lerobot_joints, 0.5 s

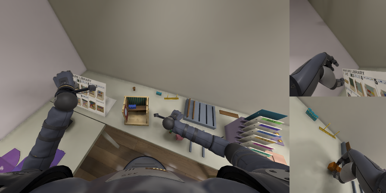R joints 21 33 -65 101 -16 -94 90, 454 -236 23, 7 -29 -95, 83 -52 22, 7, tips 15 30 124, 16 60 125, 6 44 69, -10 40 61, -21 40 55. L joints 2 37 -1 132 -19 -70 49, 529 397 351, 61 35 -71, -61 -35 -71, 28, tips 14 -18 124, 15 -76 126, 6 -44 74, -10 -40 66, -21 -39 60. Torso joints 799. Base. Head 0 52. Camera 125 0 723, 62 0 -79, 0 -100 0
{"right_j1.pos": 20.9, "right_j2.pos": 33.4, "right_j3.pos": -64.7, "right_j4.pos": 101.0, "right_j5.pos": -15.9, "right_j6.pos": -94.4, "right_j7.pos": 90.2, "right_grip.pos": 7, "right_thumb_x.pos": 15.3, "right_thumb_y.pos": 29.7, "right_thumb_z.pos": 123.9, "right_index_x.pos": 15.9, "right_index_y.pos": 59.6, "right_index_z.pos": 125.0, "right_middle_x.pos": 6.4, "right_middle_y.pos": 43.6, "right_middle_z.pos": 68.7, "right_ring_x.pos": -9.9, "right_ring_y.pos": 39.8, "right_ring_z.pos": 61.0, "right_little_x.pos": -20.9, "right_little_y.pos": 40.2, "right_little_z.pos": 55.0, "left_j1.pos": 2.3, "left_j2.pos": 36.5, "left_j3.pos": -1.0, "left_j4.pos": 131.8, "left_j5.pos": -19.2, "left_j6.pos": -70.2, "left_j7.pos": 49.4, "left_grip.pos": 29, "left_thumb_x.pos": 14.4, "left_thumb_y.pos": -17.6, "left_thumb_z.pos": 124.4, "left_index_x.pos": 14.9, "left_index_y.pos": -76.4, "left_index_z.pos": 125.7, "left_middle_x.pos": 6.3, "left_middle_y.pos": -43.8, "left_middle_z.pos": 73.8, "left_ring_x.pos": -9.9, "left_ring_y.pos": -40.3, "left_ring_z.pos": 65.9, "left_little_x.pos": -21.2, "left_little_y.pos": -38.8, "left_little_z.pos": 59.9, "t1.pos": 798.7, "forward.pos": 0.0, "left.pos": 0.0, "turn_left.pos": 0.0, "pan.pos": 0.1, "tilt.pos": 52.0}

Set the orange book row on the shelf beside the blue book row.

{"right_j1.pos": 20.6, "right_j2.pos": 34.5, "right_j3.pos": -66.0, "right_j4.pos": 110.6, "right_j5.pos": -16.5, "right_j6.pos": -102.7, "right_j7.pos": 88.7, "right_grip.pos": 0, "right_thumb_x.pos": 16.2, "right_thumb_y.pos": 37.0, "right_thumb_z.pos": 122.1, "right_index_x.pos": 16.6, "right_index_y.pos": 53.7, "right_index_z.pos": 123.0, "right_middle_x.pos": 6.4, "right_middle_y.pos": 43.6, "right_middle_z.pos": 65.3, "right_ring_x.pos": -9.9, "right_ring_y.pos": 40.8, "right_ring_z.pos": 58.6, "right_little_x.pos": -20.9, "right_little_y.pos": 40.1, "right_little_z.pos": 52.7, "left_j1.pos": 2.1, "left_j2.pos": 36.5, "left_j3.pos": -0.9, "left_j4.pos": 131.9, "left_j5.pos": -19.2, "left_j6.pos": -70.1, "left_j7.pos": 49.5, "left_grip.pos": 28, "left_thumb_x.pos": 14.5, "left_thumb_y.pos": -17.6, "left_thumb_z.pos": 124.4, "left_index_x.pos": 15.3, "left_index_y.pos": -75.9, "left_index_z.pos": 125.7, "left_middle_x.pos": 6.3, "left_middle_y.pos": -44.0, "left_middle_z.pos": 73.5, "left_ring_x.pos": -9.9, "left_ring_y.pos": -40.4, "left_ring_z.pos": 65.9, "left_little_x.pos": -20.9, "left_little_y.pos": -38.7, "left_little_z.pos": 59.9, "t1.pos": 799.2, "forward.pos": -0.1, "left.pos": 0.0, "turn_left.pos": 0.0, "pan.pos": 0.1, "tilt.pos": 52.0}
